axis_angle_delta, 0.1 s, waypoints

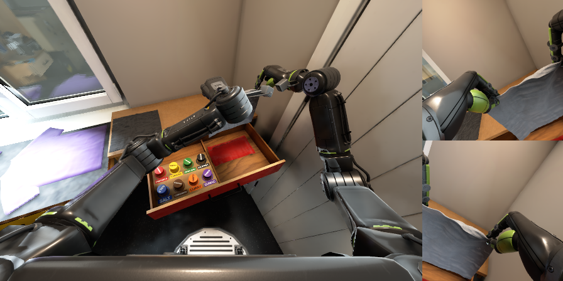R 622 -188 353, 43 30 -85, 80 30 51, 0, tips 13 40 124, 23 47 125, 9 51 126, -10 43 56, -22 42 51. L 551 -23 353, 53 5 -85, -80 -31 -52, 0, tips 15 -39 125, 24 -48 125, 5 -47 126, -10 -43 56, -22 -42 51. Base. Head 0 50. Camera 100 -2 652, 64 0 -77, 0 -100 0

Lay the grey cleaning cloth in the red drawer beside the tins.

right position: -3.0 -1.0 -1.0; rotation: 0.33 -0.95 0.01 3.3; thumb: 0.4 2.2 -0.9; index: -0.2 -1.0 -0.5; middle: -0.3 -1.1 -0.6; ring: 0.0 0.0 0.0; little: 0.0 0.0 0.0
left position: -3.0 -1.0 -1.0; rotation: 0.36 -0.93 0.03 3.4; gripper: 0.0; thumb: 0.2 -2.2 -0.9; index: -0.4 1.1 -0.5; middle: -0.1 1.0 -0.6; ring: 0.0 0.0 0.0; little: 0.1 0.1 0.1
base: 0.0 0.0 0.0
head: 0.2 -0.1
